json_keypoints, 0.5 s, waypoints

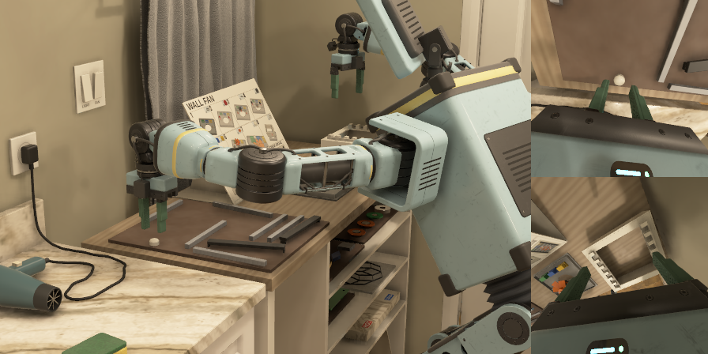R 659 -314 214, 0 0 -100, 0 -100 0, 110. L 478 610 56, -1 0 -100, -98 -21 1, 36. Base. Camera -960 1743 706, 66 -69 -28, -72 -69 0
{"right": {"points": [658.7, -314.1, 334.3, 658.8, -249.1, 214.3, 658.8, -379.1, 214.2]}, "left": {"points": [478.8, 610.2, 176.4, 450.5, 604.1, 56.6, 505.3, 616.1, 56.2]}, "base": [0.0, 0.0, 0.000]}

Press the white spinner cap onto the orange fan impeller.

{"right": {"points": [658.7, -314.1, 334.2, 658.8, -249.0, 214.2, 658.9, -379.0, 214.1]}, "left": {"points": [479.1, 608.4, 157.4, 450.9, 602.4, 37.5, 505.7, 614.5, 37.2]}}
